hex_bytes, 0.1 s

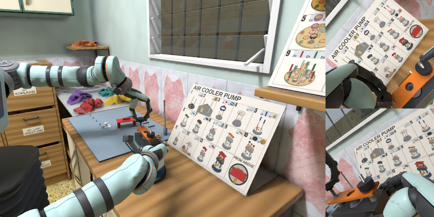R -43 333 614, -39 26 88, 91 0 41, 40, tips 12 15 104, 18 67 106, 2 68 106. L -78 264 685, 0 100 0, -89 0 -45, 19, tips 12 -23 104, 18 -54 105, 4 -55 105. Base. Camera 464, 0 32 95, 100 1 0

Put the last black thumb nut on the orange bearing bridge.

800800800800800800B1F800800800800800800800800800800800800800800800F38800800800800800800800800800800800800
